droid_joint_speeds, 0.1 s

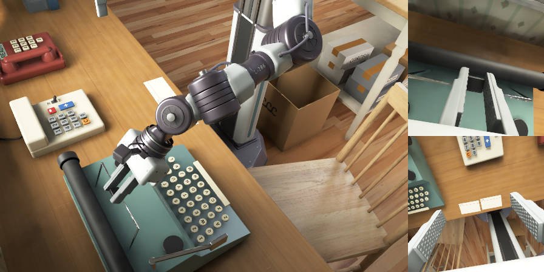R joints 128 -19 -140 76 -32 48 -166, 527 91 1168, 0 0 -100, 0 -100 0, 104. L joints 37 48 -25 63 -43 -24 60, 677 479 964, 69 -1 -72, -1 -100 0, 23. Torso joints 863. Camera 755 868 1598, -40 -51 -76, -84 54 7

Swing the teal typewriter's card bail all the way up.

[0.03, 0.03, 0.03, 0.07, 0.00, -0.04, 0.02, 0.00, -0.12, 0.09, 0.06, 0.23, -0.05, -0.07, 0.13, 0.52, 0.000]
